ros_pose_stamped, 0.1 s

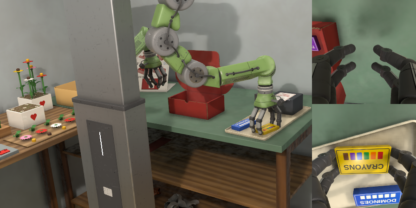R 372 -392 19, 0 -1 -100, -96 29 0, 90, tips 19 -55 147, 18 51 147, -18 52 147, -18 -54 146. L 429 225 130, 10 -7 -99, 1 100 -7, 30, tips 18 23 147, 18 -23 147, -18 -23 147, -18 23 146. Base. Camera -1084 -1077 629, 72 63 -29, 63 -77 -9
right_pose: {position: {x: 0.3725, y: -0.3917, z: 0.0188}, orientation: {x: 0.598, y: -0.802, z: 0.003, w: 0.001}}
right_gripper: {position: 0.0901}
right_thumb: {thumb_x: 0.0186, thumb_y: -0.0546, thumb_z: 0.1467}
right_index: {index_x: 0.0184, index_y: 0.0515, index_z: 0.1466}
right_middle: {middle_x: -0.0184, middle_y: 0.0521, middle_z: 0.1466}
right_ring: {ring_x: -0.0184, ring_y: -0.0539, ring_z: 0.1463}
left_pose: {position: {x: 0.4292, y: 0.2246, z: 0.1302}, orientation: {x: 0.004, y: 0.998, z: -0.035, w: 0.052}}
left_gripper: {position: 0.0302}
left_thumb: {thumb_x: 0.0181, thumb_y: 0.0233, thumb_z: 0.1469}
left_index: {index_x: 0.0184, index_y: -0.0229, index_z: 0.1467}
left_middle: {middle_x: -0.0184, middle_y: -0.0230, middle_z: 0.1467}
left_ring: {ring_x: -0.0184, ring_y: 0.0226, ring_z: 0.1464}
base: {forward: 0.0000, left: 0.0000, turn_left: 0.000}

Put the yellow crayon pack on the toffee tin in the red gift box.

right_pose: {position: {x: 0.3725, y: -0.3918, z: 0.0294}, orientation: {x: 0.598, y: -0.802, z: 0.004, w: 0.001}}
right_gripper: {position: 0.0749}
right_thumb: {thumb_x: 0.0186, thumb_y: -0.0449, thumb_z: 0.1471}
right_index: {index_x: 0.0184, index_y: 0.0350, index_z: 0.1462}
right_middle: {middle_x: -0.0184, middle_y: 0.0375, middle_z: 0.1468}
right_ring: {ring_x: -0.0184, ring_y: -0.0374, ring_z: 0.1462}
left_pose: {position: {x: 0.4295, y: 0.2245, z: 0.1300}, orientation: {x: 0.004, y: 0.998, z: -0.035, w: 0.052}}
left_gripper: {position: 0.0304}
left_thumb: {thumb_x: 0.0181, thumb_y: 0.0233, thumb_z: 0.1461}
left_index: {index_x: 0.0184, index_y: -0.0234, index_z: 0.1463}
left_middle: {middle_x: -0.0184, middle_y: -0.0232, middle_z: 0.1463}
left_ring: {ring_x: -0.0184, ring_y: 0.0230, ring_z: 0.1465}
base: {forward: 0.0000, left: 0.0001, turn_left: 0.000}
